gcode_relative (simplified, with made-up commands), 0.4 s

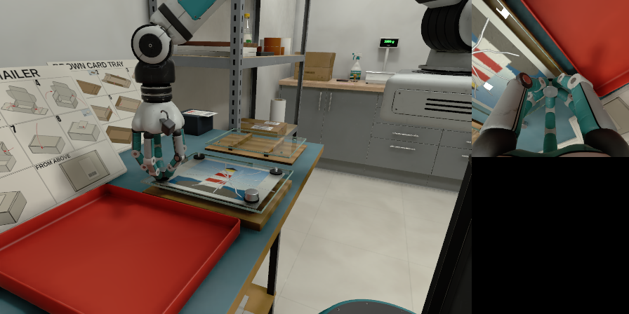R 554 386 64, 0 0 -100, 100 1 0, 20, tips 0 -18 146, 17 -5 146, 11 15 146, -11 15 146, -17 -6 146. Base. Camera 116 820 315, 48 -81 -34, -86 -51 3

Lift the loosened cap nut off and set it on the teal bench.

G91 G1 X-0.4 Y-0.3 Z0.3 A0.4 B0.0 C45.2 S5.1
